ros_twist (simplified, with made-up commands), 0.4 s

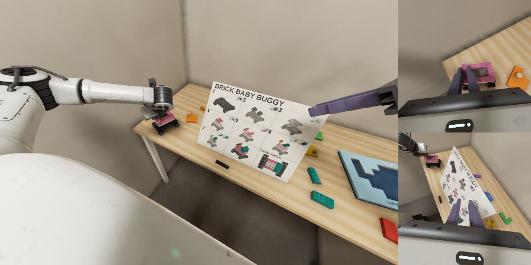R 527 -119 323, 37 52 -77, 82 -58 0, 23. L 491 462 100, 28 59 -76, 91 -42 0, 14. Base. Head 27 48. Camera 140 36 540, 60 30 -74, 45 -89 0

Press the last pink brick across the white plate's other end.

right_twist: {linear: {x: 0.000, y: 0.000, z: 0.000}, angular: {x: 0.00, y: 0.00, z: 0.00}}
right_gripper: {position: 0.023}
left_twist: {linear: {x: 0.005, y: -0.002, z: -0.022}, angular: {x: 0.00, y: 0.00, z: 0.00}}
left_gripper: {position: 0.000}
cmd_vel: {linear: {x: 0.000, y: 0.000}, angular: {z: 0.000}}
head: {pan: 0.00, tilt: 0.00}
